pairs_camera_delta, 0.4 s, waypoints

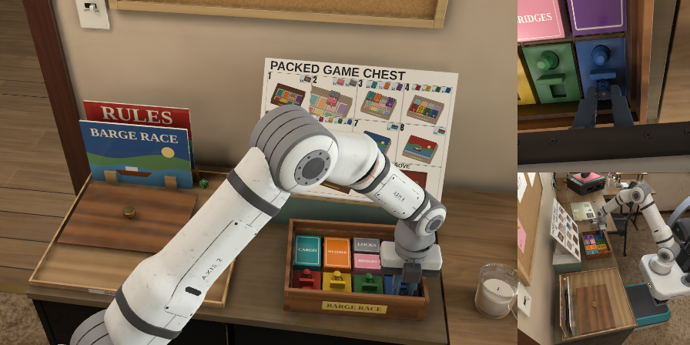R 295 242 1201, 1 77 64, 100 5 -8, 17. Base. Camera 1007, 0 -77 -64

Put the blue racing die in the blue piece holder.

position x=+0 y=+6 z=+8 rotation rx=+0.1 ry=+0.2 rz=+0.0 grip=-17 | base forward=+0 left=+0 turn_left=+0.0
